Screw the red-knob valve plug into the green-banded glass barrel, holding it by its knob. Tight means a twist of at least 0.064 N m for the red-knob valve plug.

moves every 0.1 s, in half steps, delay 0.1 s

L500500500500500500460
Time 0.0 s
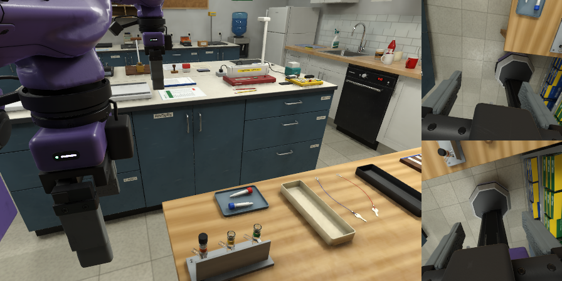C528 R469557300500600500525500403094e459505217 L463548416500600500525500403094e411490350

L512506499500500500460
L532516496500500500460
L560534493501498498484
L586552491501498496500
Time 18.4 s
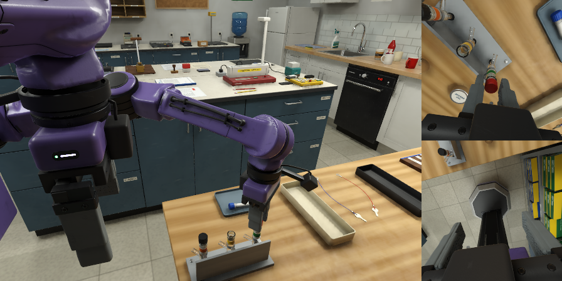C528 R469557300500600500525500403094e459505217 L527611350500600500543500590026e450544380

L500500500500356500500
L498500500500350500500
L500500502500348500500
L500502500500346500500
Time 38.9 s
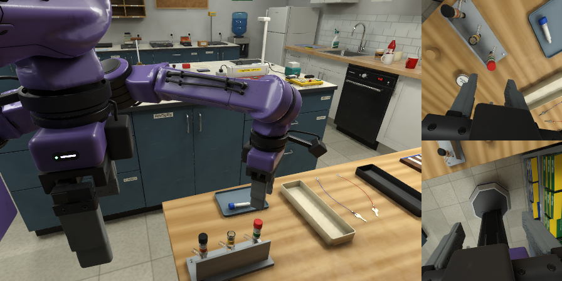C528 R469557300500600500525500403094e459505217 L528591350501600500548500588046e448537380

hold
hold
hold
hold
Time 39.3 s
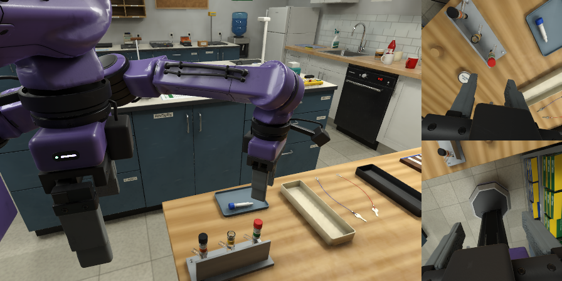C528 R469557300500600500525500403094e459505217 L528587350500600500548500588046e448535378

hold
hold
hold
hold
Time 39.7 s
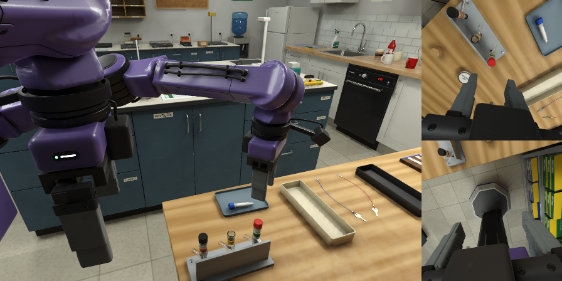C528 R469557300500600500525500403094e459505217 L528587350500600500548500588046e448535378

hold
hold
hold
hold
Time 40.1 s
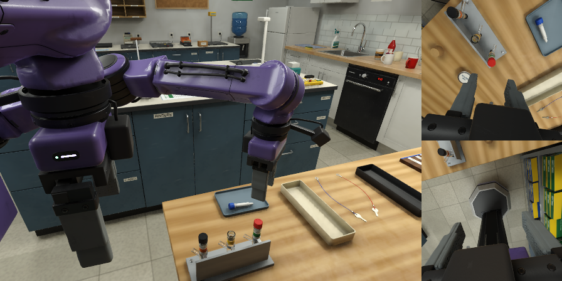C528 R469557300500600500525500403094e459505217 L528587350500600500548500588046e448535378

done
